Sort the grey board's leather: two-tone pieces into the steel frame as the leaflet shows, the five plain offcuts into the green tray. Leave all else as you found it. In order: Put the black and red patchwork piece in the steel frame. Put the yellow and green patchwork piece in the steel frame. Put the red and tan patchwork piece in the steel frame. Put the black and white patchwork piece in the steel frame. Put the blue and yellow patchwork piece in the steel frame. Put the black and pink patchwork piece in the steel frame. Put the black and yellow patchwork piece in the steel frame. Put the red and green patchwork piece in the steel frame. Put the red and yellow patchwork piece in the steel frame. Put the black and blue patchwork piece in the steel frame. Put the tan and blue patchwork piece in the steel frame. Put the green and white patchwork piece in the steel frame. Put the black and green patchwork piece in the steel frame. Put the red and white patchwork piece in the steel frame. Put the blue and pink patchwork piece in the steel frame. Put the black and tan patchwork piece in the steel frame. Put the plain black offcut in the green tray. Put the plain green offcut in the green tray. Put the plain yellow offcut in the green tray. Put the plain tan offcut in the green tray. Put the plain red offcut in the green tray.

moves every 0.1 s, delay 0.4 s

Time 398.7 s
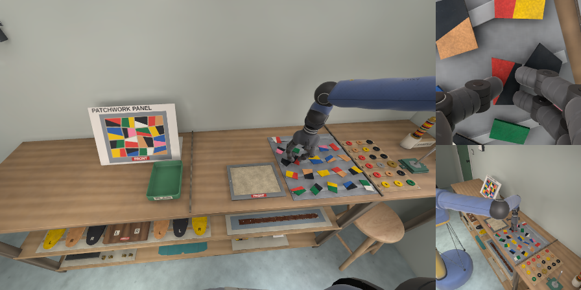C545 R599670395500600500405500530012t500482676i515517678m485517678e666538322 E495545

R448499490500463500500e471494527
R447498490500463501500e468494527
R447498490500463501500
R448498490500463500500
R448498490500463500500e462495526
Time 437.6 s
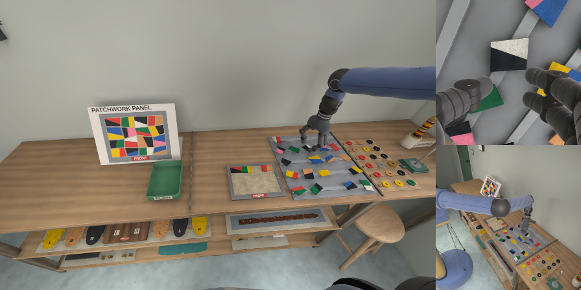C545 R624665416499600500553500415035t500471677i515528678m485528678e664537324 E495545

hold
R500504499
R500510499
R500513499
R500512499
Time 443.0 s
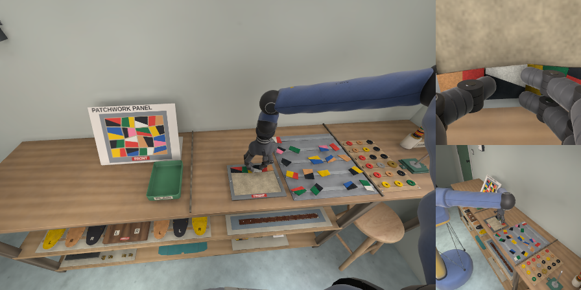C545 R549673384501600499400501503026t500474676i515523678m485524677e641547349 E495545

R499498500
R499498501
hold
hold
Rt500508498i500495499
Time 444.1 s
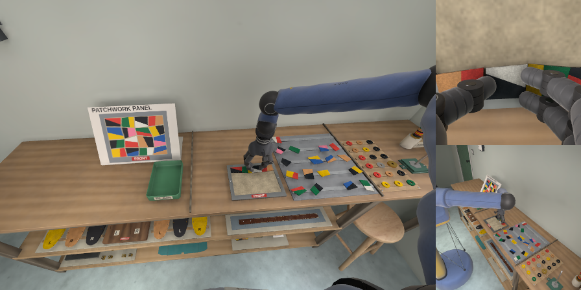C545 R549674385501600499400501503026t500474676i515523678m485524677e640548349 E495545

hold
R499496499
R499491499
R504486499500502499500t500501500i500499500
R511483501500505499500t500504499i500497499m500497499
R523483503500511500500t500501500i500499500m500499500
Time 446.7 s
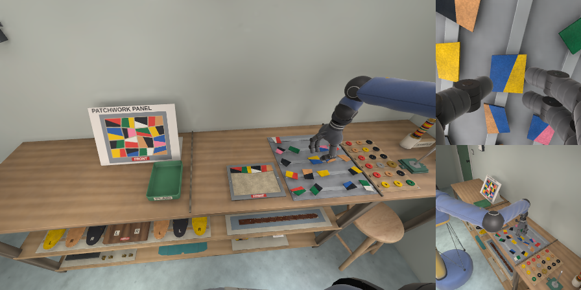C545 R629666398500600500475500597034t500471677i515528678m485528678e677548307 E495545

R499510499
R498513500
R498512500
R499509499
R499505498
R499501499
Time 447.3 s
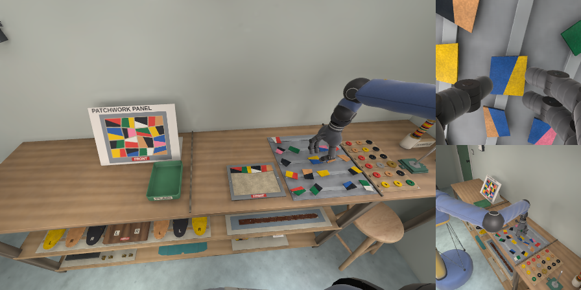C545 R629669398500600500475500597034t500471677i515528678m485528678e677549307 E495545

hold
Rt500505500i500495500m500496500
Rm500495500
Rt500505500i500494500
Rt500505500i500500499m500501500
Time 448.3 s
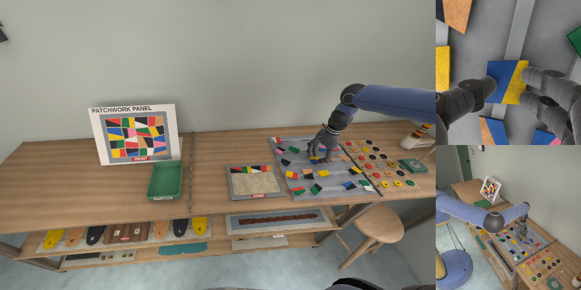C545 R629673399500600500475500597027t500475677i515524678m485525678e676550308 E495545

hold
R499492499
R498486498500499500500
R493489497500495500500
R485495495500489499500
R473498493500479499500e494497510
R463498490500471500500e493494512
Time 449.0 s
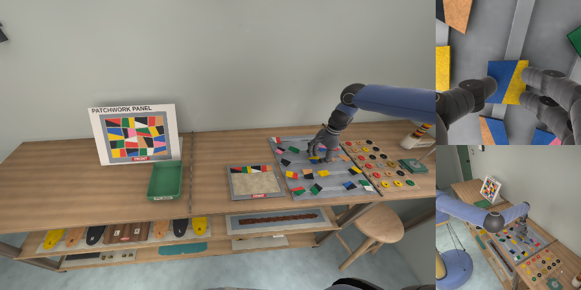C545 R629672399500600500475500597026t500476677i515523678m485524678e677550308 E495545

R456498489500466500500
R454498488500463499500
R454500486500463499500
R454499487500463500500e486498519
R454498487499463500500e485494521
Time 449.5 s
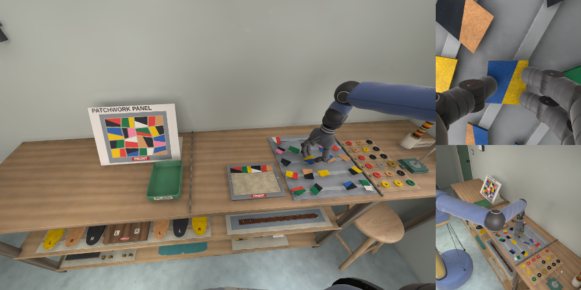C545 R618670396500600500447500585026t500476677i515523678m485524678e675548311 E495545

R453497488499463500500e482496523
R452498488499463500500e481497524
R454499487500464500500e480498523
R454497488500464500500e480496523
R454499487499463500500e475498526
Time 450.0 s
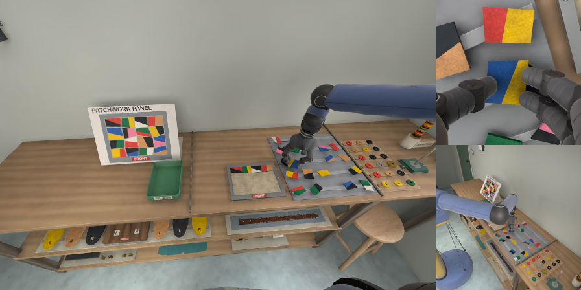C545 R594670389501600500405501530026t500476677i515523678m485524678e667546322 E495545

R454499488499463500500e475498525
R453499487500463500500e473498525
R454498487500463500500e471496525
R453497488499463500500e468497526
R453499488499463500500e465498526
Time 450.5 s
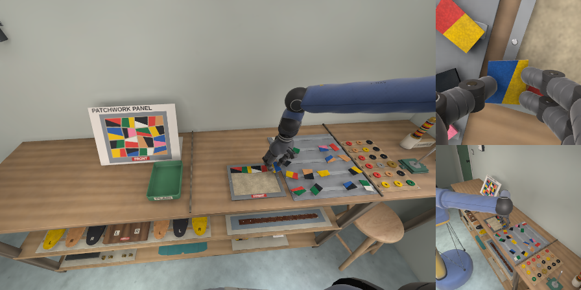C545 R569670383501600500408501460026t500476677i515523678m485524678e655543336 E495545

R454500487500464500500e466499524
R456502488500465500500e467501522
R459506489499468500500e466502521
R469506491499476500500e475504515
R481504494500485501500e487503507
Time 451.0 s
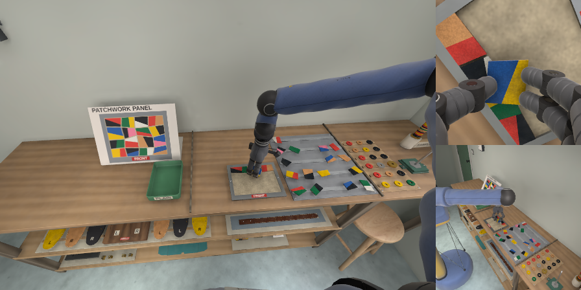C545 R543670377502600500457501410026t500476677i515523678m485524678e637540351 E495545

R492502496500493501500
hold
hold
hold
R499500500
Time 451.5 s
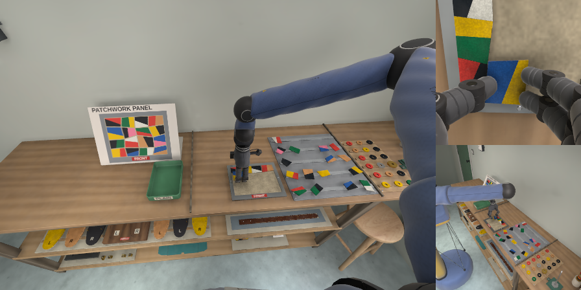C545 R526672372502600500507500400026t500476677i515523678m485524678e621540361 E495545

R500500500
R500500500
R500500499
R499501499
R499502499
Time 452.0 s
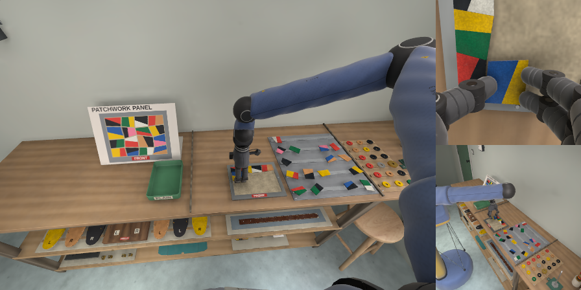C545 R525672372501600500509500400026t500476677i515523678m485524678e620540361 E495545

hold
hold
R498499500
R497499501
R497499501
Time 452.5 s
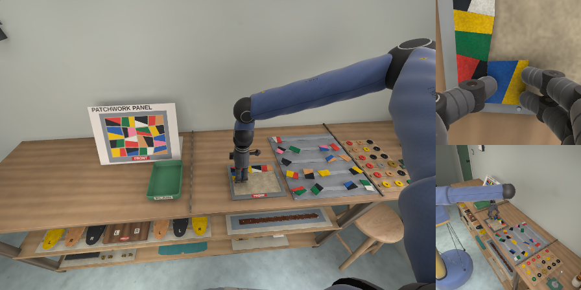C545 R525673372501600500509500400026t500476677i515523678m485524678e620541361 E495545

hold
hold
Ri500492497
Rt500506498i500495498m500495499
Rt500500499i500499499m500499499
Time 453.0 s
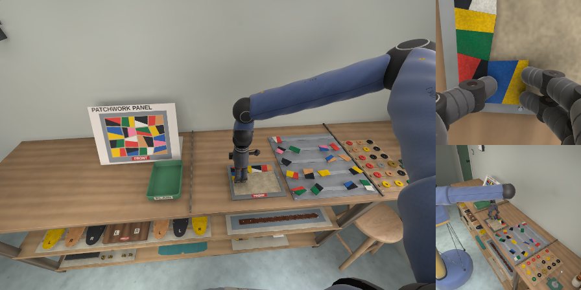C545 R524674373501600500509500400025t500476677i515524678m485524678e620541362 E495545

Rt500497500i500502500m500502500
Rt500496500i500503500
Ri500503500m500503500
Ri500502500m500501500
hold
R499497499
R499493499
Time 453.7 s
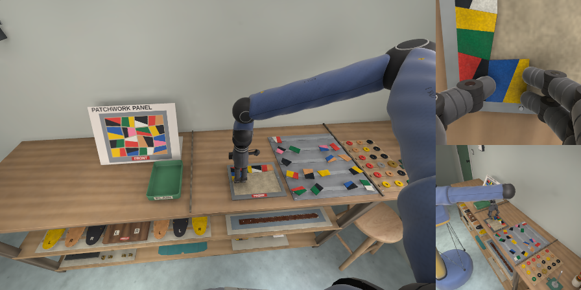C545 R524674373501600500509500400030t500473676i515526678m485526678e619541362 E495545

R501489500t500499500m500501500
R506485503500502500500
R514482509500505500500
R529484519500510500500
R541488527500513500500e533494480
R549494532500515500500e537497477
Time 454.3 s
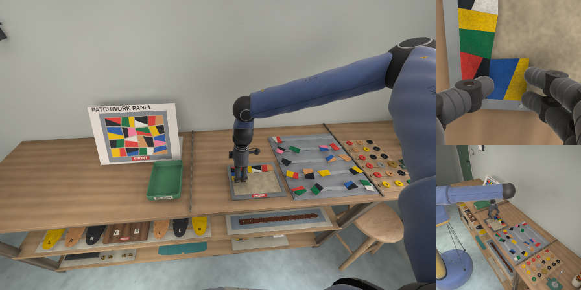C545 R525671373501600500509500400032t500472676i515527678m485527678e620540361 E495545

R551497533501517500500e534501477
R551498534501517500500e531504478
R551497535501517500500e526503480
R551498534500517500500e521503483
R551499534500516499500
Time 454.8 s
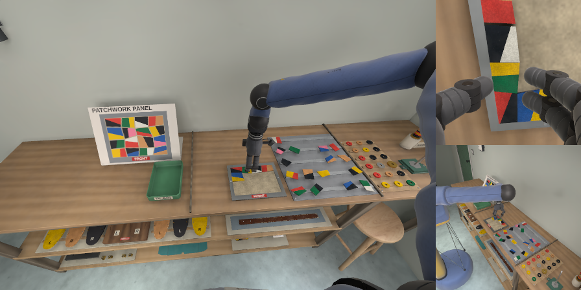C545 R542666385500600499489499401033t500471677i515527678m485528678e635537352 E495545

R549499533501516499500
R545499529501515499500
R533498521501511500500
R519498513501506500500
R508498506501503499500
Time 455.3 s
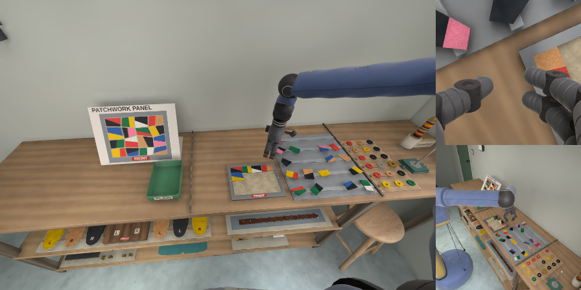C545 R571665404500600499458499409034t500471677i515527678m485528678e648538342 E495545

hold
hold
hold
R500504499e498501502
R500510499
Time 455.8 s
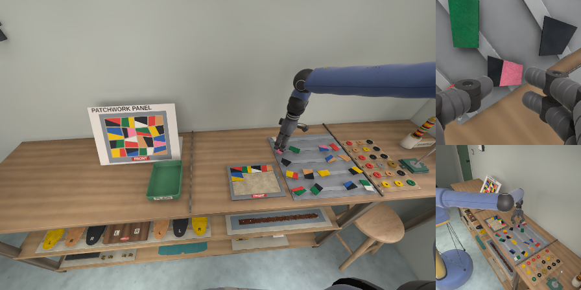C545 R586666415499600499443499418034t500471677i515527678m485528678e652540338 E495545

R499513499500499500500
R499513498
R499509498
R499505499
R499501499
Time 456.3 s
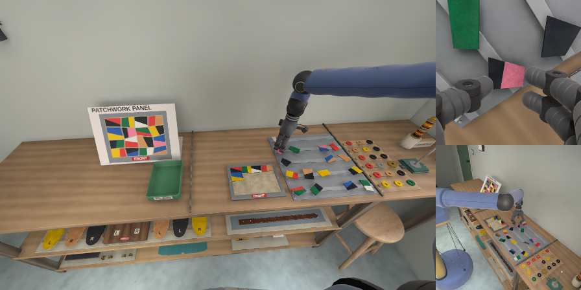C545 R587668415500600500443500418034t500471677i515527678m485528678e652540339 E495545

hold
Rt500504500i500495500m500496500
R499499499t500510500m500490500
Rt500507500i500494500
Rt500505500i500494500m500495500
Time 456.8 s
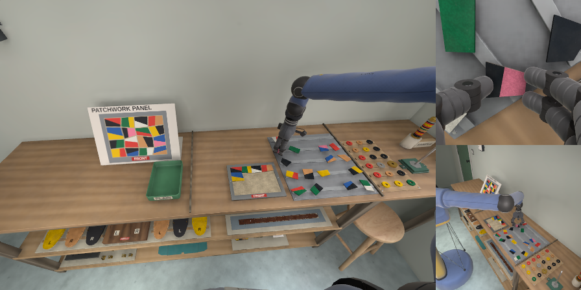C545 R587673415500600500443500418034t500471677i515527678m485528678e651542339 E495545

Rt500502499i500499499m500498499
Rt500506498i500496498m500496498
Rt500510496i500494497m500493497
Rt500512496i500491497m500490497
hold
hold
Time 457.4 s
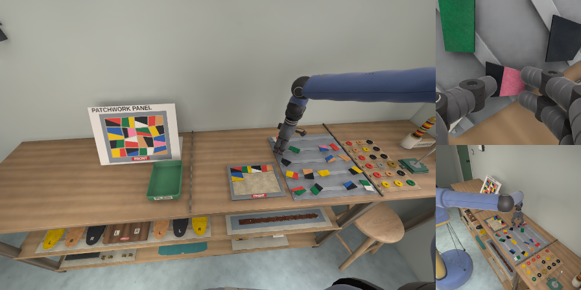C545 R587673415500600500443500418025t500475677i515523679m485523679e651542339 E495545

R499492499
R498487498
R495489496500495500500
R492495492500489500500
R485498486500480499500e498495502
R478498481500472499500e494493505
R475497480500467500500e495494504
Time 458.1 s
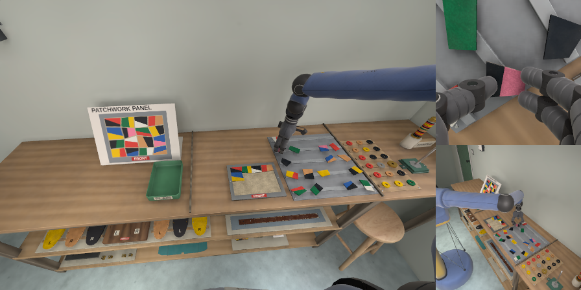C545 R586670414500600500444500417025t500476677i515523678m485523679e652541339 E495545

R474498478500464500500e495495504
R473499476500464500500e492494506
R473499477500464500500
R473499477500464500500
R473498477499464500500
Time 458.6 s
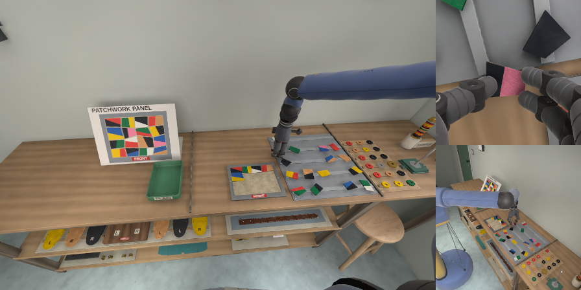C545 R576669406500600500489500401025t500476677i515523678m485523679e650538340 E495545

R473498477499464500500
R473499477500464500500e486495510
R473499476500464500500e486494510
R473498477499464500500e486494510
R473498477499464500500e483495511
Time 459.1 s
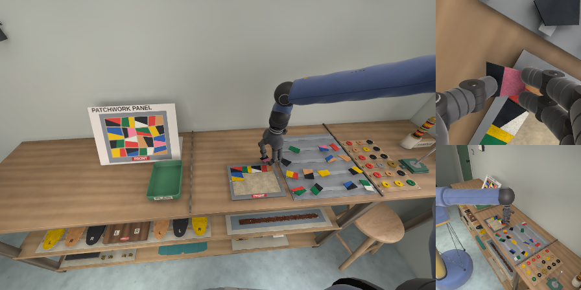C545 R562669394500600500556500417025t500476677i515523678m485523679e645534344 E495545

R474499478500464500500e485497510
R474502478500465500500e484498511
R477505479499469500500e484500511
R483505485499477500500e488502508
R489504490500486500500e493503505
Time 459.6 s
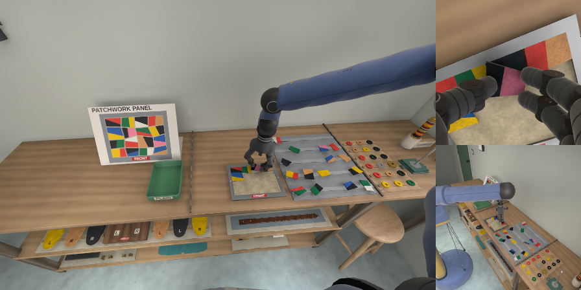C545 R548669382501600500596499472025t500476677i515523678m485523679e637530350 E495545

R494502495500494501500e499503501
hold
hold
R499498499500500500500
hold
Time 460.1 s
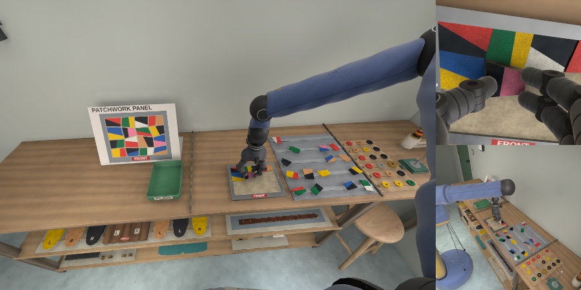C545 R539672374501600500599499516025t500476677i515523678m485523679e628530355 E495545

R500500500
R500501500
R500501500
hold
R499501499
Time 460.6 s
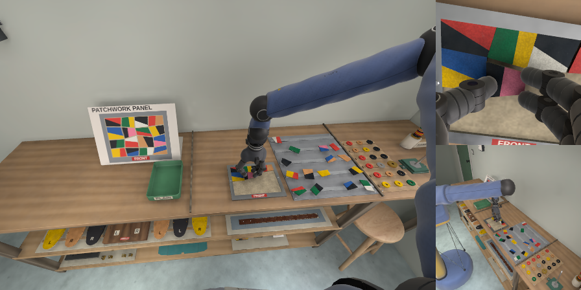C545 R538672374500600499599500517025t500476677i515523678m485523679e628529355 E495545

R499502499
R499501499
hold
R498499500
R497499501
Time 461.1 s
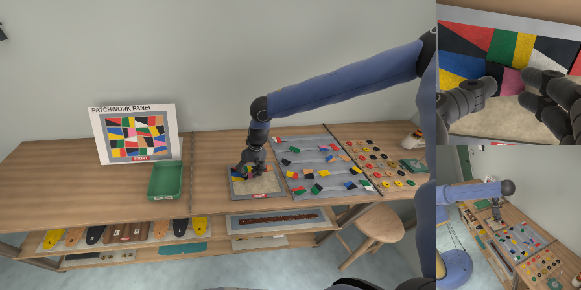C545 R539674374500600499599500517025t500476677i515523678m485523679e628530355 E495545

hold
R498498500
R498498500500500500500
hold
Rm500491497
Rt500508497i500494498m500494498
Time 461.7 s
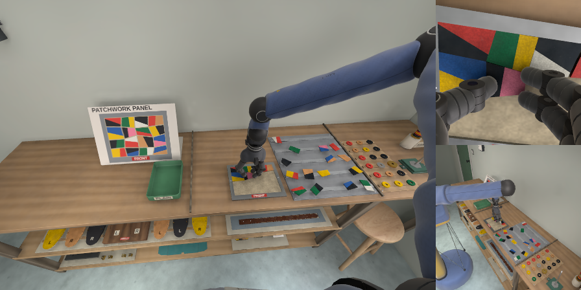C545 R538674374500600499599500517025t500476677i515523678m485523679e627531356 E495545

Rt500502499i500499499m500499499
Rt500498500i500502500m500502500
Rt500497500i500502500m500503500
Rt500496500i500502500m500503500
Rt500498500m500502500
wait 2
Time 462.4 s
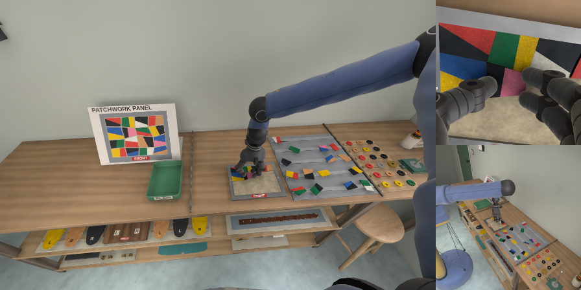C545 R538674375500600499599500517026t500476677i515524678m485524678e627531356 E495545

Rm500499500
R499498499
R499494499
R501489499t500503500i500497500m500497500
R508484499500503500500t500504499i500498499m500497499
R518482500500506500500t500503500i500497500m500498500
R536484500500511500500t500503499m500497499
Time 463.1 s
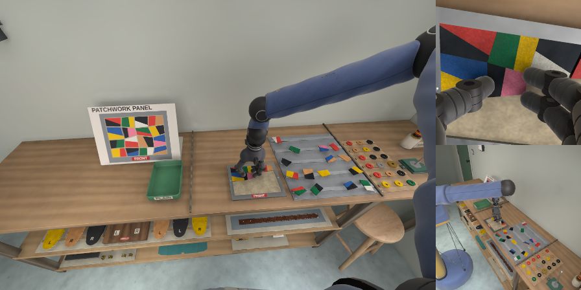C545 R538674375500600499599500517030t500473677i515526678m485525678e627531356 E495545

R551488501500515500500t500500501m500499500e546497466
R560493501500518500500e548499461
R563497501500519499500t500499500m500501500
R563499502500519499500
R564499502500519499500e541508457
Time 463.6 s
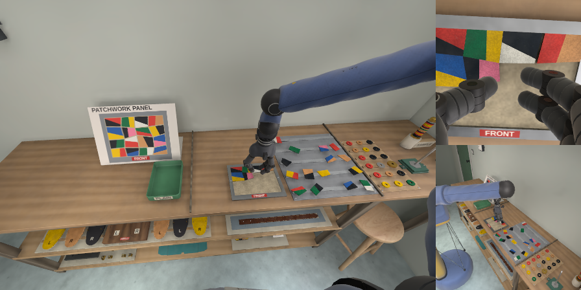C545 R550666375500600499600500504023t500476676i515523678m485522678e637527349 E495545

R563499502500519499500
R563498502500519499500
R564499501500519499500
R564499502501519499500e531522455
R565498502501520499500
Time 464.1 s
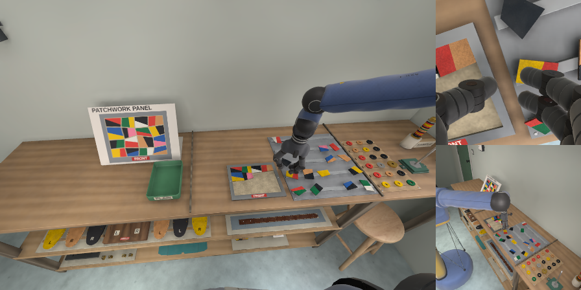C545 R585665377499600499595500468024t500476676i515522678m485523678e662529325 E495545

R564498501500520499500
R563498502500519499500
R564498502500519499500e513509471
R563499502500519499500e511506474
R563498502501519498500e508507479
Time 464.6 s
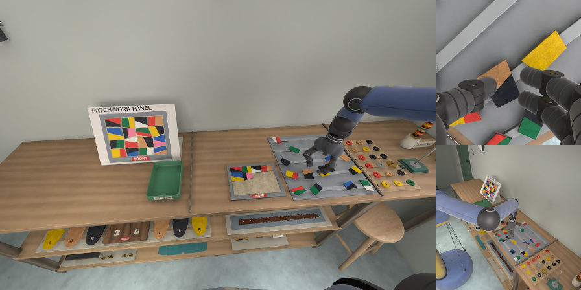C545 R620666378499600500577501436024t500476676i515522678m485523678e680539300 E495545

R561498501500518498500
R555498502500517499500
R541498502501513499500
R525498501501508499500
R510498500
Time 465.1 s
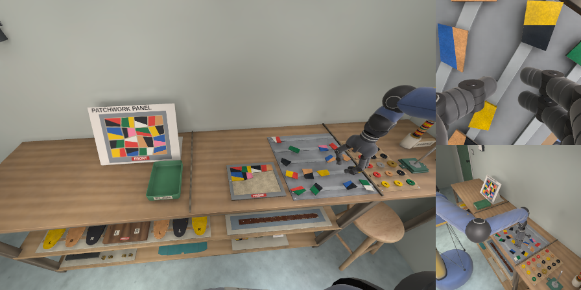C545 R656665379499600500549500413024t500476676i515522678m485523678e688544283 E495545

hold
hold
R499498499500500499500
R499499499
R499504499
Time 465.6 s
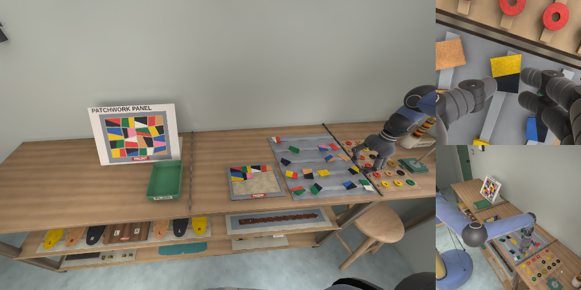C545 R672666380499600500533500406024t500476676i515522678m485523678e689546278 E495545

R499509499
R499512499500499500500
R499512499
R499509499
R499505499
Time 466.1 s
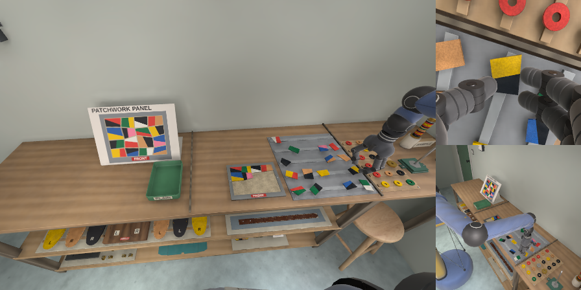C545 R672667380500600500533500406024t500476676i515522678m485523678e689546278 E495545

hold
R499499499
Rt500503500i500496500m500496500
Rt500510500i500495500m500490500
hold
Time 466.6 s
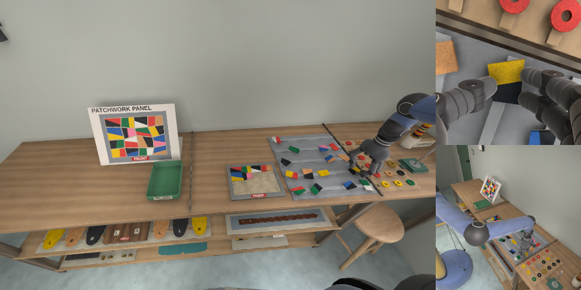C545 R672673380500600500534500406024t500476676i515522678m485523678e689547280 E495545

Rt500503499i500496499m500498499
Rt500505497i500495498m500496497
hold
Rt500507497i500494498m500495498
hold
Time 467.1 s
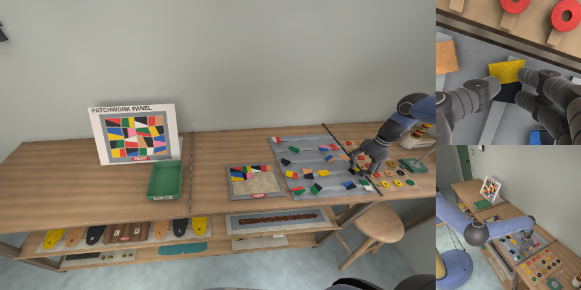C545 R672673380500600500534500406017t500480678i515519678m485519679e689547280 E495545

Rt500508497i500493498m500494498
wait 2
R499492499
R499486499500501500500
R494488498500505500500
R486494498500511500500
R474497499500521500500
R465498499500530500500
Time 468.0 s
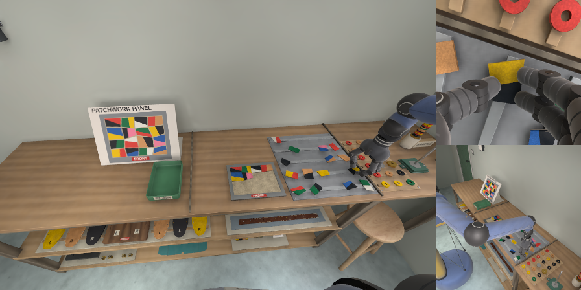C545 R672672380500600500534500406017t500479676i515519678m485519678e689547280 E495545

R460499498500534500500
R458498498500535500500
R458498498500535501500
R458499498500536501500
R459499498499536501500
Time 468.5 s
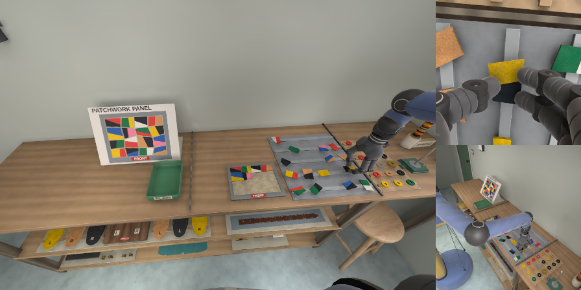C545 R662669380500600500504500400017t500479676i515519678m485519677e689547281 E495545

R458498498499536501500e492497520
R458498497500536501500e491495520
R458498498500536500500
R458498498500537500500
R458499498500536501500
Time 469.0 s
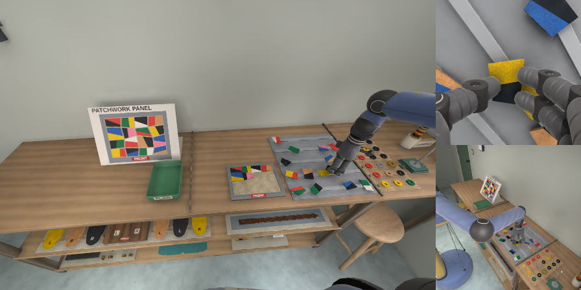C545 R640670379501600500440500420017t500479676i515519678m485519677e686547289 E495545

R458498498500536501500
R459498498500536501500e487500523
R458498498500536501500e485497525
R458498498500536500500
R458498498500536500500
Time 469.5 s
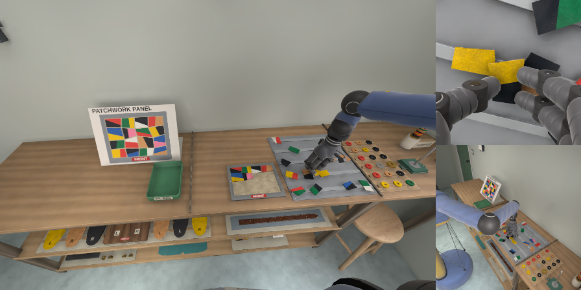C545 R617670379501600500403501477017t500479676i515519678m485519677e681547301 E495545

R458499498500536501500
R458499497500536501500
R458498498500537501500e480501526
R458499498500537500500
R458502498500536500500
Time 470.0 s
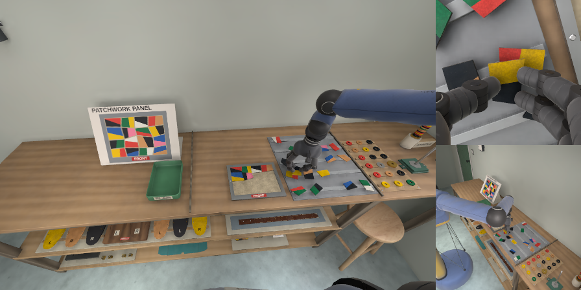C545 R594669378501600500410501544017t500479676i515519678m485519677e672545316 E495545

R463505498500531501500
R473505498500522501500
R485503499500514501500
R493501499
hold
